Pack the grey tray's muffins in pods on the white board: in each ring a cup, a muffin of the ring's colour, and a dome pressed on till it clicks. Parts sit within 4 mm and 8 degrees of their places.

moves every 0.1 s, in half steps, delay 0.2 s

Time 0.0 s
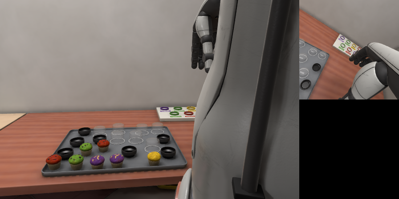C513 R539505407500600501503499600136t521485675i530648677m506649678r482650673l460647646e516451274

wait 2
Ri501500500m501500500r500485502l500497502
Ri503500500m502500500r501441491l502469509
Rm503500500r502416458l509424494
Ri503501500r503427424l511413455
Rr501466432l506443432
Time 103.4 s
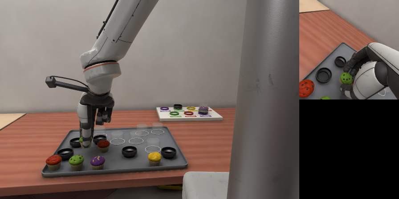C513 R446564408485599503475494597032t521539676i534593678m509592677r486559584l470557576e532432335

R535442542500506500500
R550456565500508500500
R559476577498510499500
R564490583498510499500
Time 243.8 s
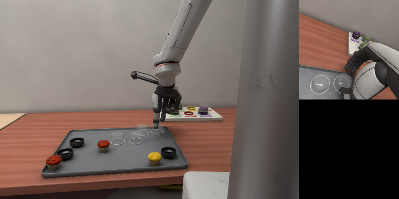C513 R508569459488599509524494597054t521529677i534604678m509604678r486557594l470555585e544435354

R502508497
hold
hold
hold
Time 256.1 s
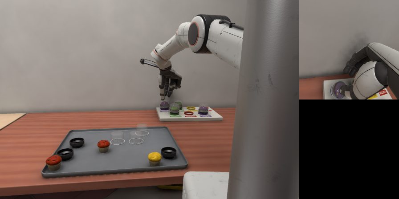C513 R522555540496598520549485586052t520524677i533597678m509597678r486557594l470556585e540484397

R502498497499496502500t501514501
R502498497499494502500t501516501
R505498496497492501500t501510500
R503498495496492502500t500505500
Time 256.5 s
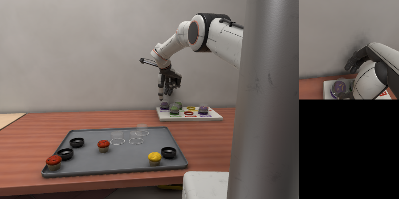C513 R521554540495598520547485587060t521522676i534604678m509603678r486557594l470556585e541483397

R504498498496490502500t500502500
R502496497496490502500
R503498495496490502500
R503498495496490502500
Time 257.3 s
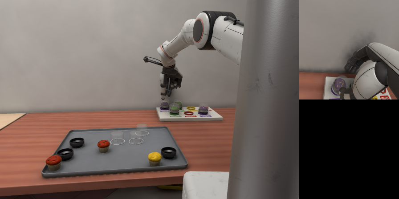C513 R522555539491599513535491593053t521529677i534604678m509603678r486557594l470556585e544482397

R502498497
R502498497499498502500
hold
hold
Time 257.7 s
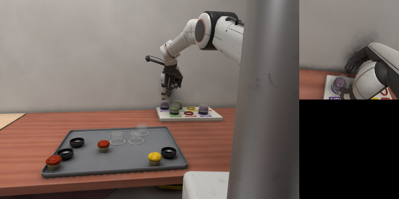C513 R522555538489599510531494595053t521529677i534604678m509603678r486557594l470556585e545482398

hold
R503508499
R503520499
R501532498
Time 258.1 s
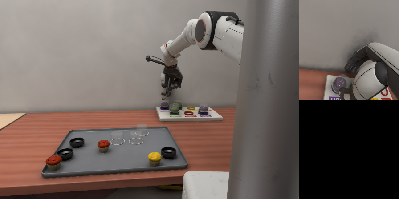C513 R522555538488599510531494595053t521529677i534604678m509603678r486557594l470556585e545482398

R501536498
R502530497
R502518497
R501506498
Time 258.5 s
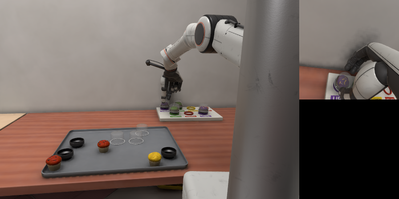C513 R522562538488599510531494595053t521529677i534604678m509603678r486557594l470556585e545485399

hold
hold
hold
hold
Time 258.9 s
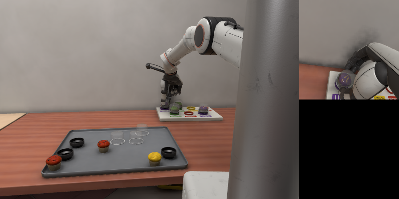C513 R522564538488599510531494595053t521529677i534604678m509603678r486557594l470556585e545485399

Rt500503500i500498500m500497500
Rt500505500i500495500m500495500
Rm500495500
Rt500504500i500495500m500495500
Rt500502500i500499500m500499500
Rt500505499m500499499r500500497l500500497
R502496497t500506499r500500496l501500496
R502492497t500507499i500497499m500497499r500500496
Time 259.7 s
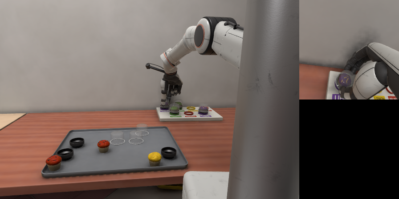C513 R522564538488599510531494595047t521531677i534600678m509599678r486557594l470556585e545485399

R503486499m500496499r500500496l501501496
R503488499r500500496
Rr500501496l500501497
hold
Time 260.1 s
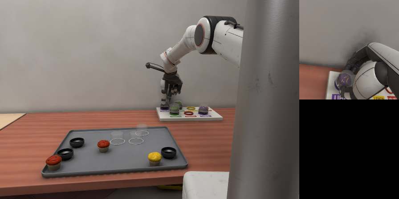C513 R522562539488599510531494595045t521533677i534600678m509599678r486557588l470556579e545485399

Rt501506499i499497500r499501498l500501498
Rr499502498
R500502496
R500508496
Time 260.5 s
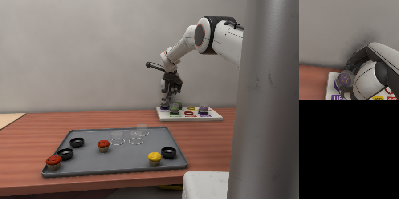C513 R522563539488599510531494595045t521533677i534600678m509599678r486558585l469558577e545485399

R502506497
hold
hold
hold
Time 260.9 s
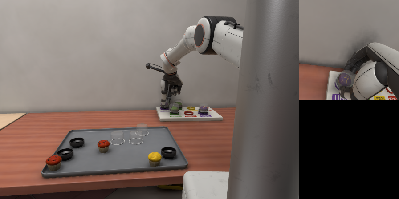C513 R522564538488599510531494595045t522533677i534600678m509599678r486559584l469558576e545485399

Rt500505499i500498499m500498499
Rt500502500i500499500m500499500
Rt500499500i500501500m500501500
Rt500499500i500501500m500501500
Rt500498500i500502500m500502500
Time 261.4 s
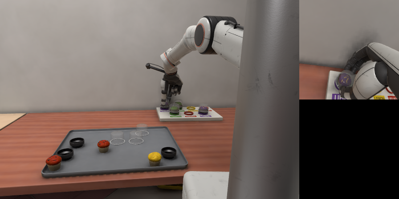C513 R522564538488599510531494595046t521532677i534600678m509600678r486559584l469558576e545485399

Rt500497500i500503500m500503500
Rt500496500i500504500m500504500
Rt500498500r500499503l500499502
Ri500501500r500497504
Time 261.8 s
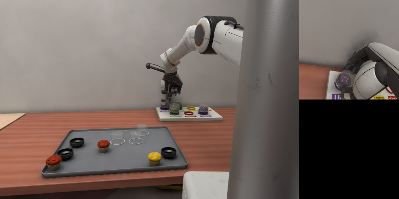C513 R522564538488599510531494595053t521529677i534603678m509603678r486559584l469558576e545485399

Rr500497505l500499502
R501494498r500498504l500500502
R501482498r500500503l501500502
R500464496r500500503l501500502
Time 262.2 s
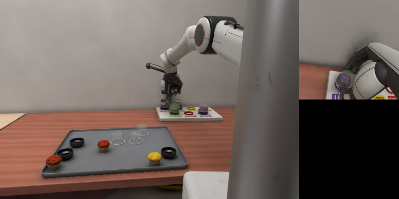C513 R522564538488599510531494595055t521528677i534605678m509605678r486556589l469557579e545485399

R502438489500498500500l501500502
R501422479498494499500r500501502l500500502
R501436456497488501500r500501502l500500502
R500462434496482502500l500500502
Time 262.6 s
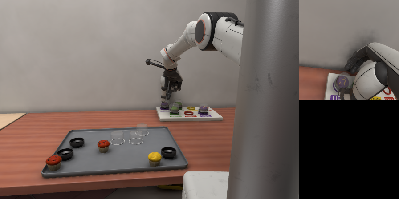C513 R522555537488599510529493595055t521528677i534605678m509605678r486556592l469557581e546478396

R500480418495478501500
R499492404493472500500l501499501
R497502396492470502500l501499501
R498508391492470502500
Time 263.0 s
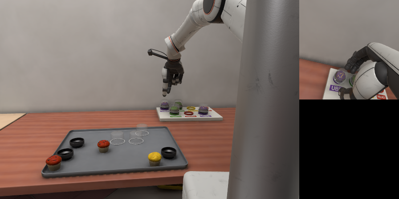C513 R521547520487599505512496599055t521528677i534605678m509605678r486557594l469556583e549458384

R496510390493470500500
R495510392493470500500l500500501
R495510392495468501500
R498512391495468501500
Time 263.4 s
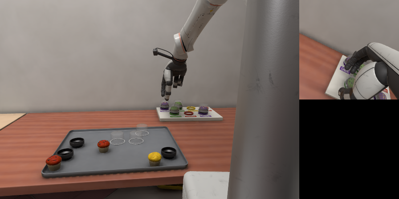C513 R520549499487599500493499600055t521528677i534605678m509605678r486557594l470556584e553444371

R497512393495470501500
R494510394495470501500
R495510392496470502500
R495512392496470502500
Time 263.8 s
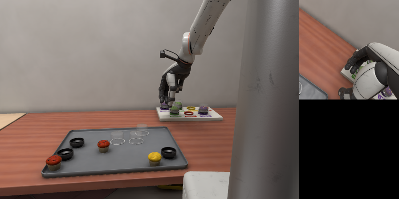C513 R519551475488599496470501595055t521528677i534605678m509605678r486557594l470556585e556435358

R494512389498470503500
R496510390499470502500
R496510390499470502500
R496512390500470504500
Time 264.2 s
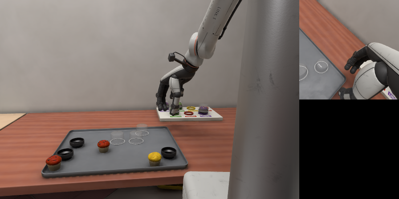C513 R518554452489599494450500587055t521528677i534605678m509605678r486557594l470556585e558429345

R496514390500470504500
R495514392500470504500
R496516395501472505500
R497522400501474505500
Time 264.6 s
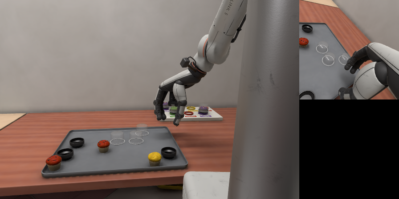C513 R517556428489599494432497573055t521528677i534605678m509605678r486557594l470556585e561426333

R497526416500476504500
R498528445498484503500
R499524474496492502500
R502514489
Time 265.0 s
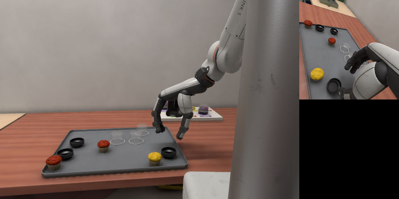C513 R516562408487599494420493559055t521528677i534605678m509605678r486557594l470556585e561425327

hold
R500498500
hold
R500504500
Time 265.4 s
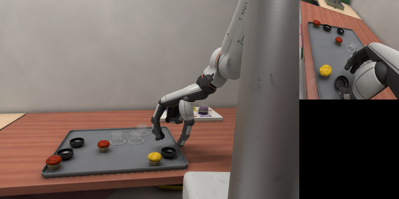C513 R516564406487599493419494558055t521528677i534605678m509605678r486557594l470556585e561425329

R501516498
R500528500
R500540500
R500540500
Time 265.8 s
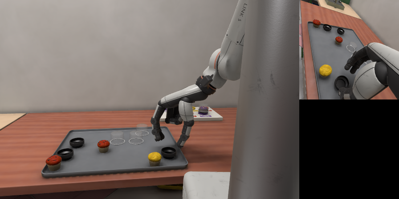C513 R516566406487599492419494558055t521528677i534605678m509605678r486557594l470556585e561426333

R501532498
R503518499
hold
hold
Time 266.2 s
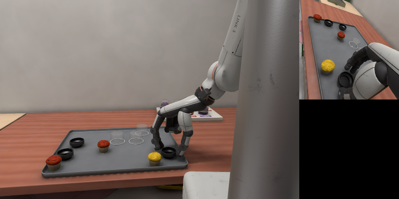C513 R516575407487599492419494558055t521528677i534605678m509605678r486557594l470556585e560428340

R501498498
hold
Rt500505500i500495500m500496500
Rt500506500m500495500
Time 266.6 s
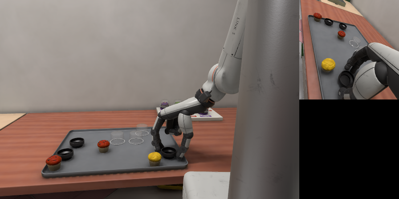C513 R516575407487599492419494558055t521528677i534605678m509605678r486557594l470556585e560428340

Rt500506500i500494500m500495500
Rt500505500i500494500m500495500
Rt500501500i500499500m500499500
Rt500505498i499498499m500498499r500500498l501500498
R501494498t500508498r500500496l501500496
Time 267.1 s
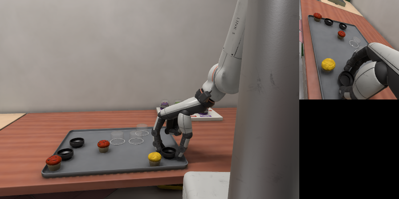C513 R516575407487599492419494558046t521532677i534599679m509600678r486557594l470556585e560428340

R500480500t501509498i499496499m500497499r500500496
R504462512500504500500t501507499m500496499r500500496l501501496
R515448537499510497500r500500496l501501496
R525448564498516496500r500500496
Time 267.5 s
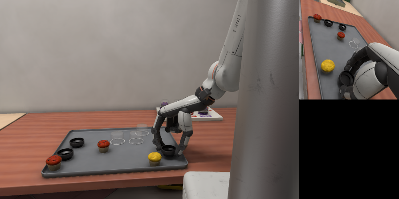C513 R516570408487599493420494559044t521534676i533599678m509600678r486557590l470556581e561427336

R530462586495522497500r500501496l500501497
R534478599495526497500t500507499r500501496l500501497
R534490602498526496500
R534494602499528495500r499502498l500501498
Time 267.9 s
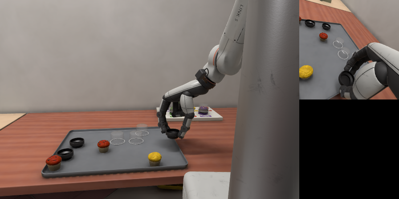C513 R522562425488599491430498571044t521534676i533599678m509599678r486557585l470558576e561427338

R536496603499528495500
R538496604499528497500
R537496602501528498500r500502499
R537496602502528497500
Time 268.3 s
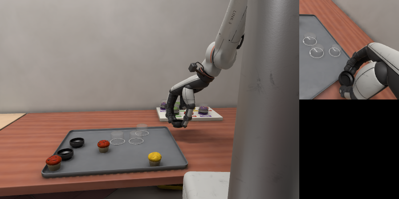C513 R530561448488599490446502584044t521534677i533599678m509599678r486559583l469559575e562431350

R537496602502528497500
R537496602503528499500
R534494602503528499500
R534496602504528498500
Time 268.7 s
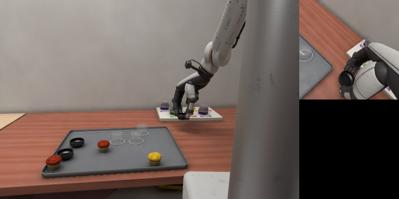C513 R538561471487599492465503594044t521534677i533599678m509599678r486560582l469559574e563437363

R535496601505530499500
R535496601505530499500
R535494601505528499500
R535496601508528498500
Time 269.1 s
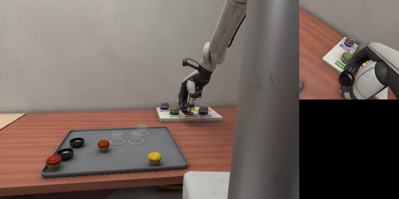C513 R545560494486599495486503599044t521534677i533599678m509599678r486560582l469559574e563446374

R535496601508530498500
R534498599508530498500
R535500601508528498500
R535506598509528496500
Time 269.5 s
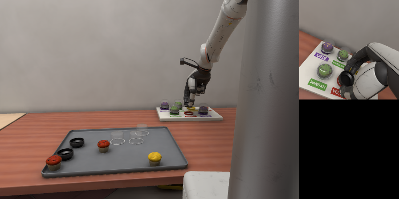C513 R553559517486599501508500600044t521534677i533599678m509599678r486560582l469559574e564459386

R532514594509528496500
R526520577508524498500
R518526548507514497500
R507524523507506497500
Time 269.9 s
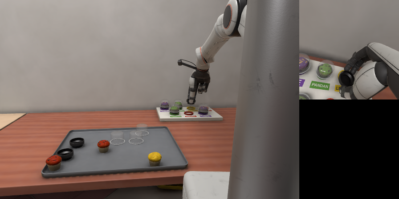C513 R560562537487599508527496596044t521534677i533599678m509599678r486560582l469559574e563478398

R500514507
hold
hold
hold
